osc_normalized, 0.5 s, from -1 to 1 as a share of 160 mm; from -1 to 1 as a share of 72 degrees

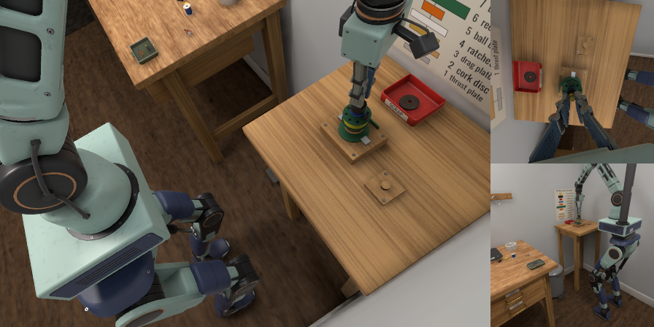R 553 -81 979, -1 0 -100, -93 -38 0, 14. Base. Camera 246 -355 1479, 8 48 -87, 85 -49 -19

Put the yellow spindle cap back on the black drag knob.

[-0.001, 0.000, -0.054, 0.000, 0.000, 0.000, 1.00, 0.000, 0.000, 0.000]
